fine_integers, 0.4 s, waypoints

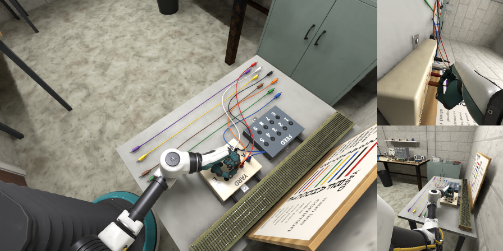R 499 -513 67, -9 -91 -40, 97 -18 19, 0, tips 16 37 106, 19 52 108, 7 45 62, -10 43 56, -22 42 51. Base. Camera 292 -471 694, 40 25 -88, 45 -89 -5
49893,-51343,6726,17000,12448,-9169,0,1573,3748,10605,1910,5176,10773,677,4472,6241,-1005,4315,5589,-2205,4224,5102,0,0,0

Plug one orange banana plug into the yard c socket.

49965,-51411,6971,16958,12545,-9288,0,1948,4947,9948,2213,3942,9995,675,4477,6236,-1016,4332,5570,-2170,4231,5113,-2,1,0
